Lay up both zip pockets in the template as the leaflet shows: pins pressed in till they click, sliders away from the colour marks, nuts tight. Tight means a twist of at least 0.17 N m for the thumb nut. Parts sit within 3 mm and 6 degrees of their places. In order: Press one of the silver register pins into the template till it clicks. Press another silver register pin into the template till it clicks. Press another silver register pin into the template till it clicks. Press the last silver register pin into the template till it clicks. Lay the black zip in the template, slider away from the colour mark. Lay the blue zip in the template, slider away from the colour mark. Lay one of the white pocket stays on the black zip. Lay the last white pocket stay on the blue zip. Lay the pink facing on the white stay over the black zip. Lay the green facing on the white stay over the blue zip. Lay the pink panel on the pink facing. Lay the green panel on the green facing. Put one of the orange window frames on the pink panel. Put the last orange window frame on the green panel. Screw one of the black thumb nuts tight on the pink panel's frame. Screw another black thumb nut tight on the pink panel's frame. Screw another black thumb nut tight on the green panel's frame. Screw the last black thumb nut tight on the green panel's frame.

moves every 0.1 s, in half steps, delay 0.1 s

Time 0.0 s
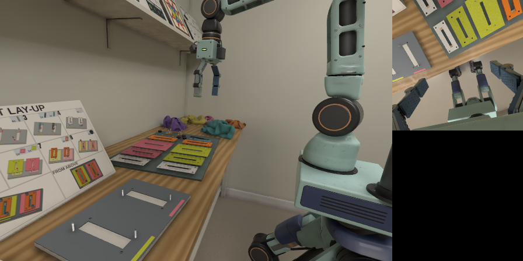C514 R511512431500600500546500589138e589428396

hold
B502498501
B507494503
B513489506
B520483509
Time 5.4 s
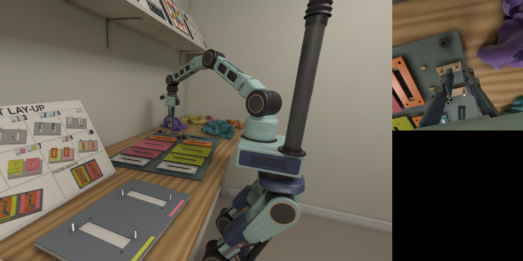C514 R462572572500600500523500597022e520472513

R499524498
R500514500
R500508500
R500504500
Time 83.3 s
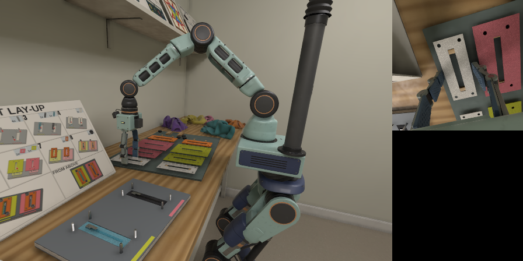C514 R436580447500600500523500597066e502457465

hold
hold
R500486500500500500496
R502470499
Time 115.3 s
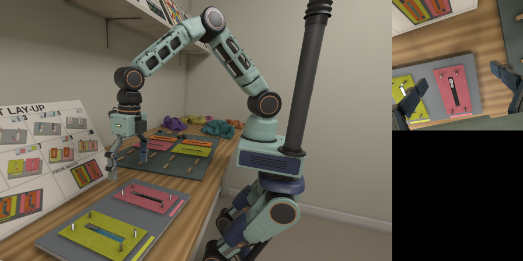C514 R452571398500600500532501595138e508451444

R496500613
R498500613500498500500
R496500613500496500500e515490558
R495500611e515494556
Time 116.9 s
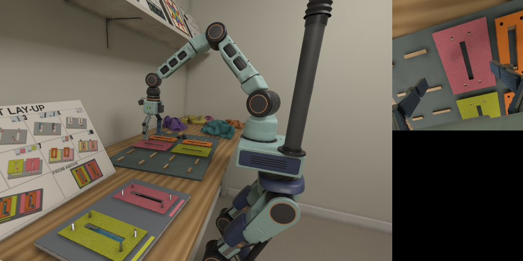C514 R449572496500600499524501597138e520451489

R498534513
R501512502501500502500
hold
hold
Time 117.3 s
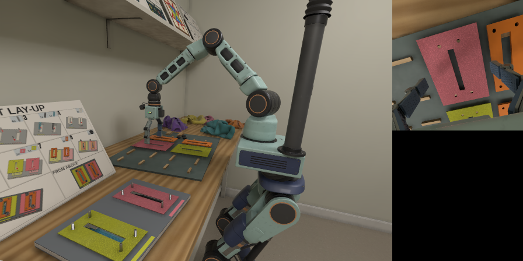C514 R449578501500600500523500597138e518455492

R499514498
R501528497
R501532497
R499524498
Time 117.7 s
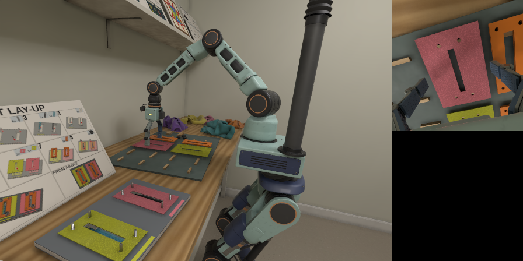C514 R449581501500600500523500597138e516456493

R501514497
hold
hold
R501500502500500500489
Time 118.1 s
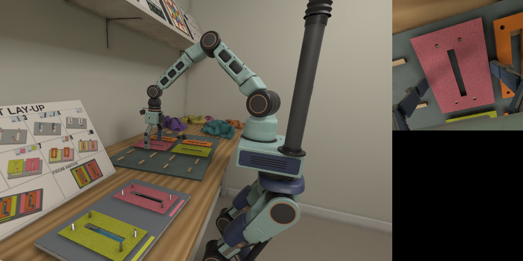C514 R449585500500600500523500597138e515458493

hold
R500500500
hold
hold
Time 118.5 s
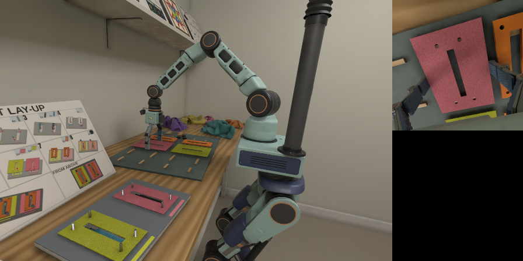C514 R449585501500600500523500597131e515458493

hold
R498486501
R499468498
R502444489
R506432473500502500500
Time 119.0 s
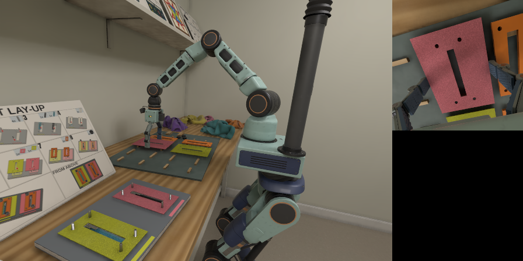C514 R449582500500600500523500597131e516456492

R509444440
R512468411499502498500
R514486396499504498500
R515496394e501480460
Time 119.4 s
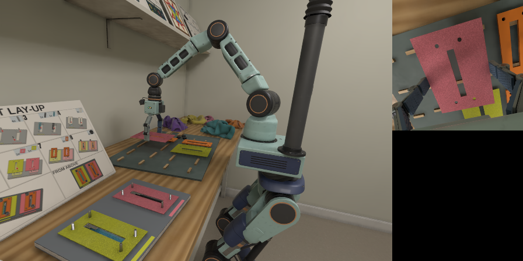C514 R451570488499600500525500597131e521448484

R517500393499502498500e500484462
R517500395500504500500
R517500393
R517500395497502499500
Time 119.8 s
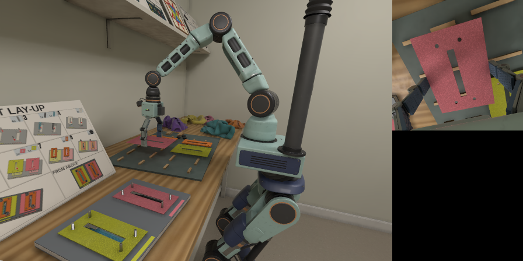C514 R455570465500600501527499596131e521444474

R517500393497502499500
R517500393499504498500
R517500395
R517500395498502501500
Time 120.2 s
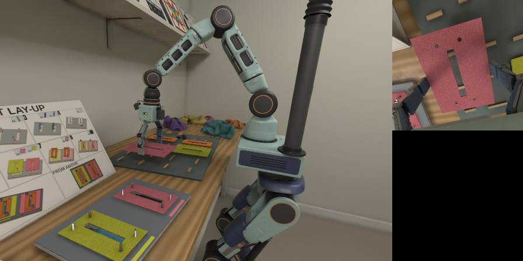C514 R459570442500600501530499595131e520442463

R517500395498502501500
R517500395498502501500e489506461
R517500393498504501500e487508460
R517500395
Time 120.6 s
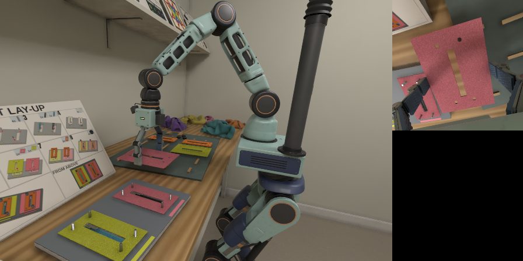C514 R462570418500600500532500595131e518442453

R519500392497502499500
R517502395499502498500
R516508397500504500500
R515518406498504501500
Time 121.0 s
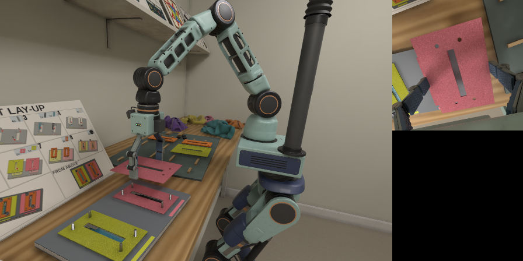C514 R466570395500600501534499594131e515445442

R510538435
R504548469498502501500
R501532491
R502510499
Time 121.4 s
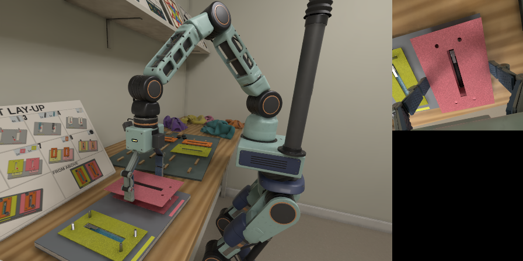C514 R468577381500600501536499593131e510451432

hold
hold
R500502500
R500506500
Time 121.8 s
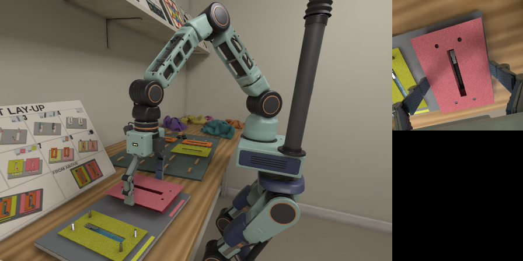C514 R469579381500600500536500593131e510451432

R500508500
R500508500
R500508500
R500510500
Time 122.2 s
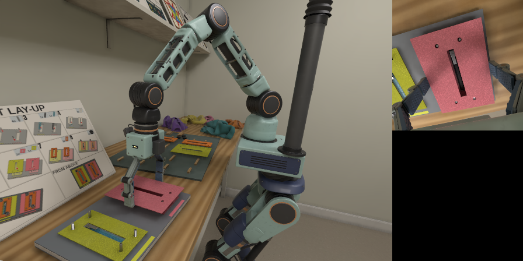C514 R469580381500600500536500593131e509452432

hold
hold
hold
R498506501
R500512500
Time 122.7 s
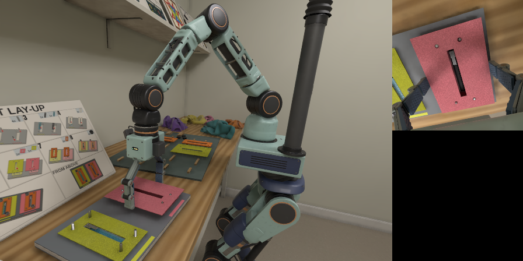C514 R469581381500600500536500593131e509452431

R500512500
R500508500
R500506500
R500504500500502500515
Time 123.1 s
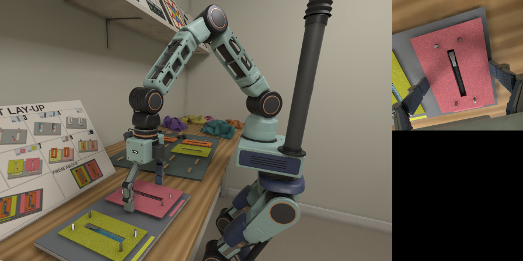C514 R468584381500600500536500593131e508454431

hold
hold
hold
hold
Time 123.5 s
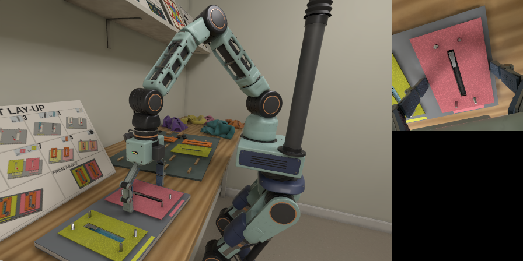C514 R468584381500600500537500593138e507454430

hold
R500486500
R501470502e510486516
R505448515500498500500
R510436535500496500500
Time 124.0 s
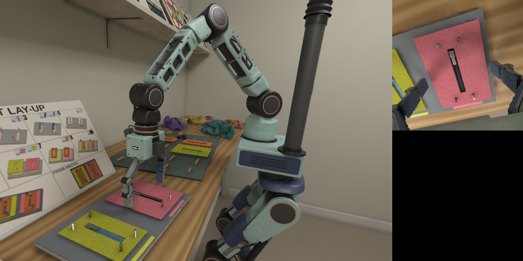C514 R469579381500600500537500593138e509452432

R519452563500496500500
R526478590500496500500
R528496602
R528500602501498497500
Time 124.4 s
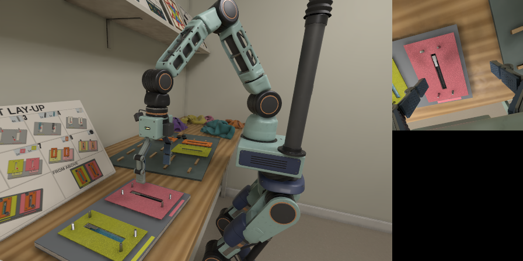C514 R473571397499600499534501594138e518443441

R529500604501496497500
R529500604502496499500
R531500604502496499500
R530500602
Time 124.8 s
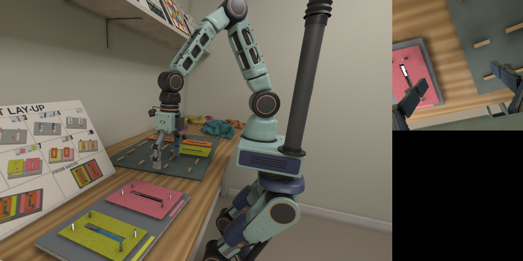C514 R480571420500600499532501595138e527437452

R528500602502498499500
R529498604502496499500
R531500606502496499500
R529500604
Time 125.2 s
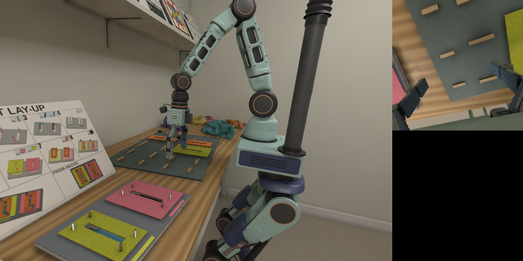C514 R487571442500600499529501596138e537433459

R528500602502498499500
R528500602502496499500
R531500606504496499500
R531500604504496499500
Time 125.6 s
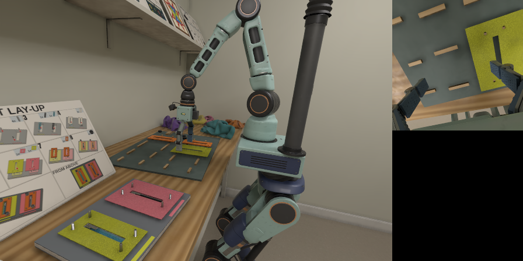C514 R493571465500600499527501596138e544431464

R531504604e517502532
R529510598502498499500
R519528568502496499500
R510544535
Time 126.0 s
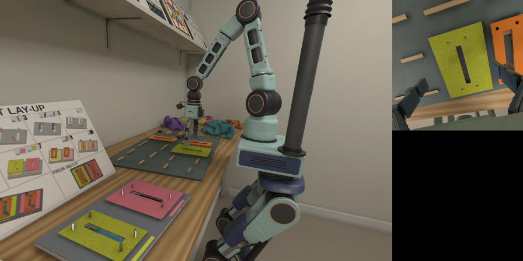C514 R500573486500600499525501597138e548431471

R502532512
R499510503
hold
hold
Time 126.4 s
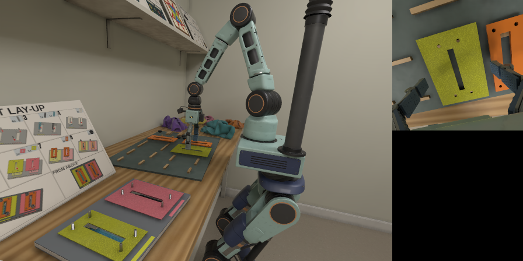C514 R500578489500600500524500597138e544434477

R501514496
R500528494
R499532496
R502526499
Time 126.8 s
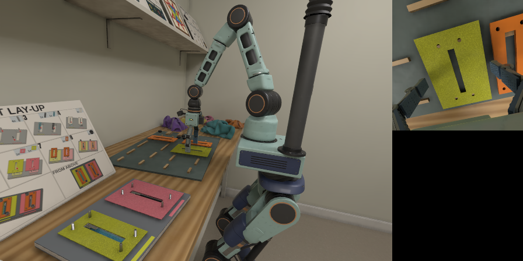C514 R500582488500600500524500597138e541435478

R502514499
hold
hold
R500498500500498500489
hold
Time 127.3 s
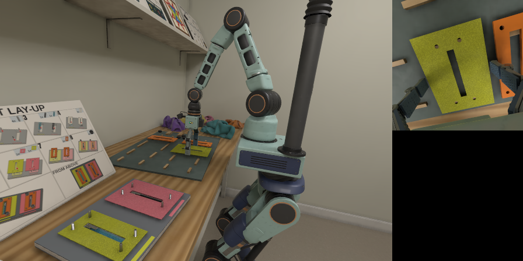C514 R500585488500600500524500597138e538437479

R500500500
hold
hold
hold
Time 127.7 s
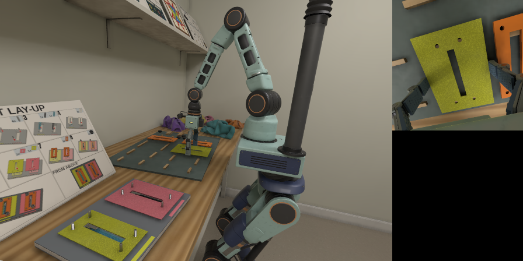C514 R500585488500600500523500597131e539437479

R500488500
R499470498
R496444487500502500500
R490430470
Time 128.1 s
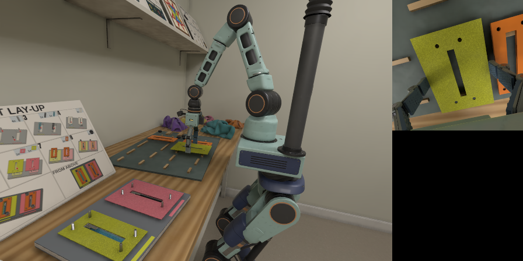C514 R500580488500600500523500597131e541435478

R481446437500502500500
R471472408498502501500
R465490396497502499500
R466498393497502499500
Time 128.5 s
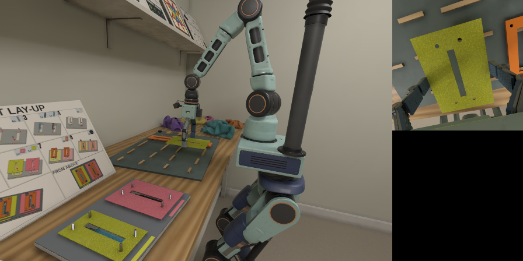C514 R495570473500600501525499597131e548430466

R466502391498502501500
R466500393498504501500
R466500393
R466502391496502501500e458514487
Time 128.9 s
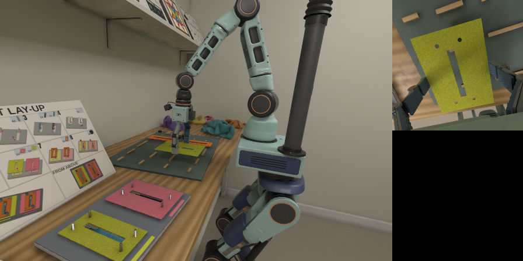C514 R488570450500600501528499596131e542431461

R466502393e455516486
R467500395498502501500
R467500395498502501500
R467500395498502501500
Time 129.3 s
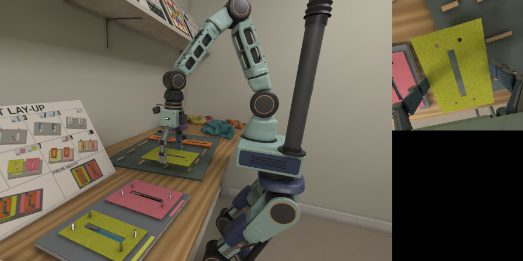C514 R480570426500600501529499596131e532435456

R467500395498504501500
R467500395
R467500395498502501500
R467500397498502501500e454534458
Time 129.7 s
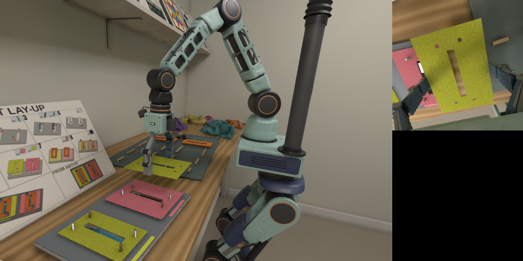C514 R473570403500600501531499595131e521440447

R467500395498502501500
R467502395498502501500
R467502395498502501500
R467500397499502503500
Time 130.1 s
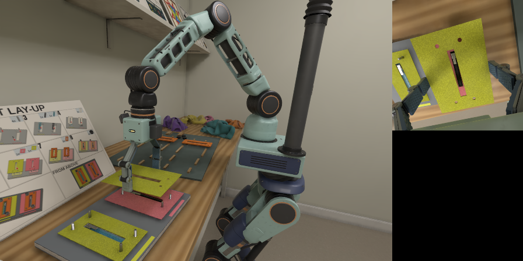C514 R465570380501600501533499595131e511449436

R467500397499504503500
R467502397
R466506398498502501500
R468514405498502501500e475570439
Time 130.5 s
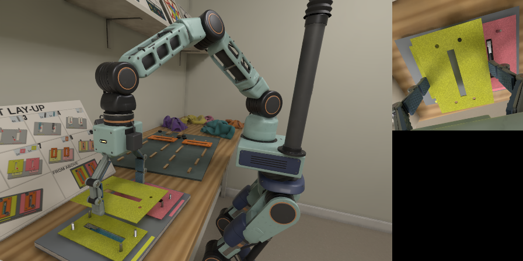C514 R458570357501600501535499594131e505460421

R478534434499502503500e480562454
R489548468499502503500
R496532489
R497510499
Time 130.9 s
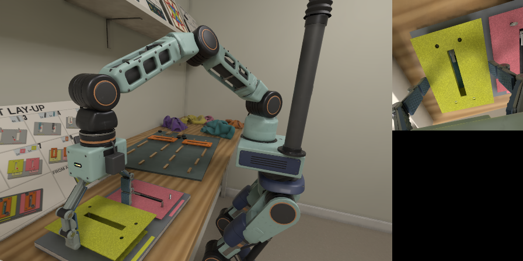C514 R454578344501600501536499593131e500474410

hold
hold
R500502500
R500504500
R500508500
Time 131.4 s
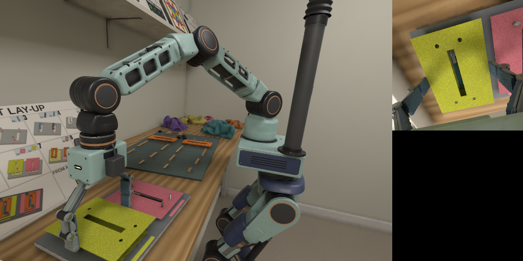C514 R454578344500600500536500593131e500475410

R500508500
R500508500
R500508500
R500506500
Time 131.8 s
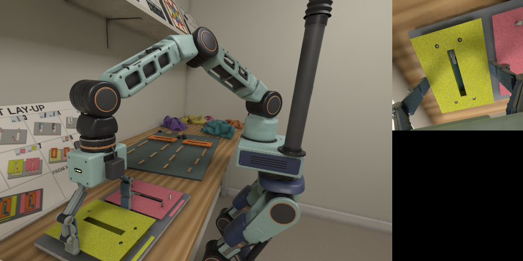C514 R454580344500600500536500593131e500475410

hold
hold
R500506500
R500512500
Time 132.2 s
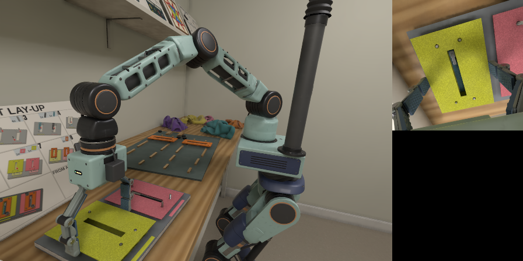C514 R454581344500600500536500593131e500476410

R500514500
R500510500
R500506500
R500504500500500500515
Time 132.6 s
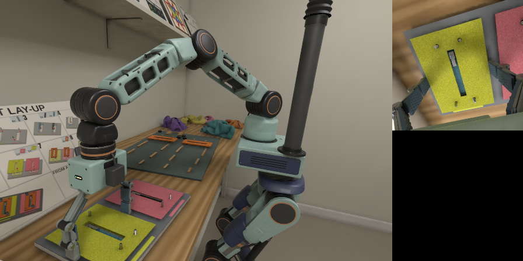C514 R454583344500600500536500593131e499477409

hold
hold
hold
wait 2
R500486500
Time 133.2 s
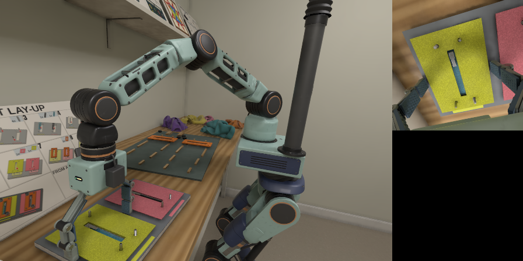C514 R454584344500600500536500593138e499477409

R500468500500500500460
R500442506500500500460
R499424517500498500460
R499430549500498500460
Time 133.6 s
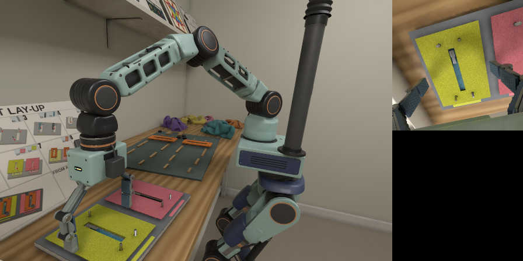C514 R454577345500600500536500593133e501473411

R502452582500498500460
R500478601500498500470
R500492608
R501498609501498497500e510460573
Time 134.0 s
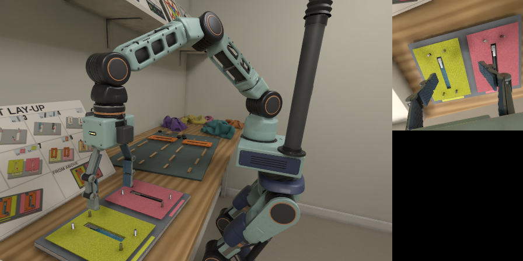C514 R454566360499600499534501594098e504460423

R501500609501496497500e511466570
R501500609e517468564
R501500609502498499500e520470559
R499500610e522472558
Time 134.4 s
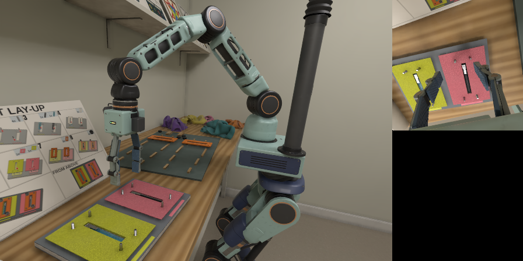C514 R454566385500600499533501594078e508451438

R499500610502498499500
R502500611502498499500
R501500609502498499500
R501500609500498500500
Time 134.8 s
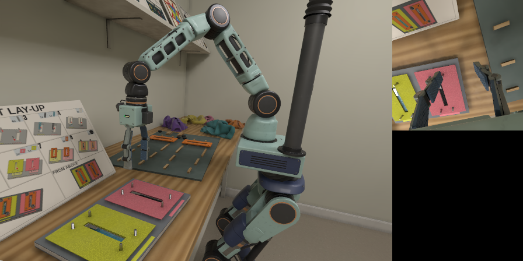C514 R455566409500600500531500595078e513446451

R500500612500498500500
R500498612502498499500
R501500609502498499500
R503500609502498499500
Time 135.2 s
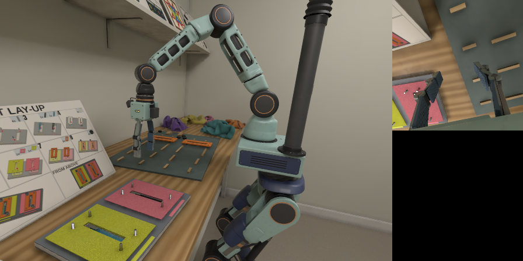C514 R455566434500600499530501595078e519442461

R501500609502498499500e516500547
R500500612502498499500
R500500612
R502500611502498499500
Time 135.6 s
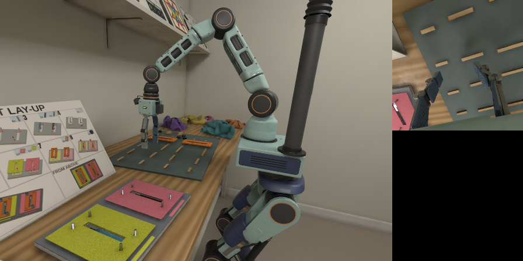C514 R455566458500600500528500596078e523442471

R503500609
R502502611500498500500
R500500612
R501500609503498501500
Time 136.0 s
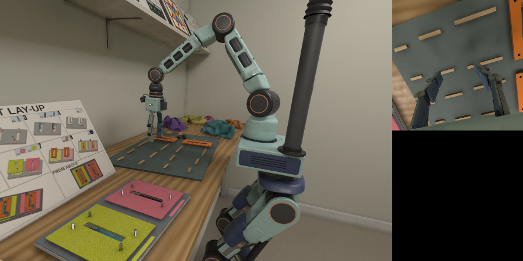C514 R455566482500600499526501596078e525444481

R503500611
R501500609502498499500
R501502609e505528551
R502506611500498500500
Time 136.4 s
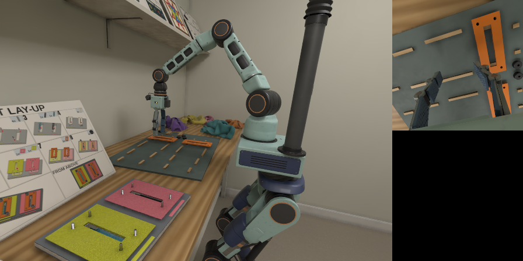C514 R456566506500600500525500597078e526447490

R503510604501498502500
R501530571503498501500
R500544538
R498534513
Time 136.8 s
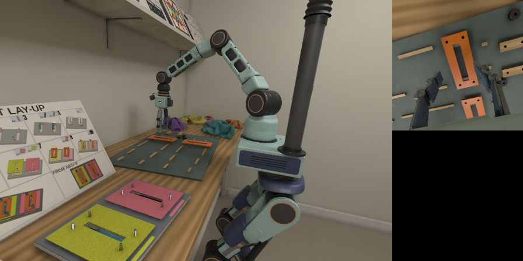C514 R456569527500600499523501597078e526455501

R501510502
hold
hold
R500514500
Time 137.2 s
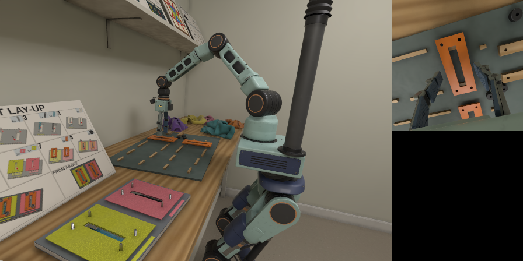C514 R456573529500600500523500597078e525457503

R500528500
R500532500
R500526500
R500514500
